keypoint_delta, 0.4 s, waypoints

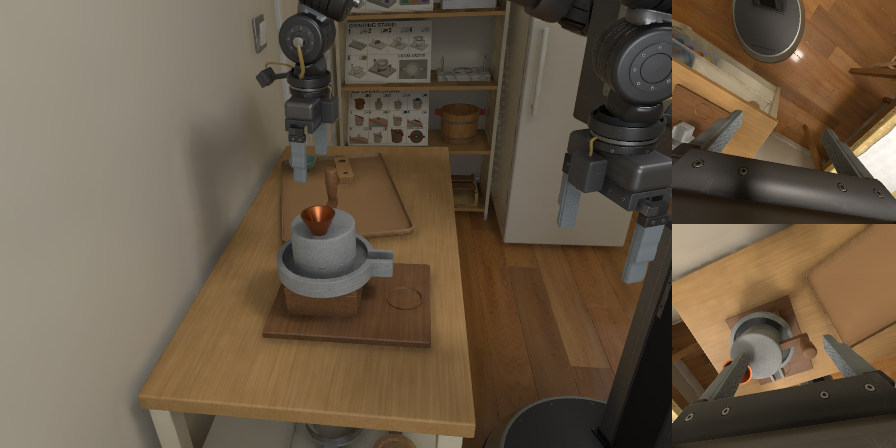R -62 357 829, -5 100 3, 27 -1 96, 104. L 286 338 509, 0 100 0, 22 0 -98, 110. Camera 605, -3 51 86, 100 5 0

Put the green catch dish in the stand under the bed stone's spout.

R492538614471500518506498505 L500500499
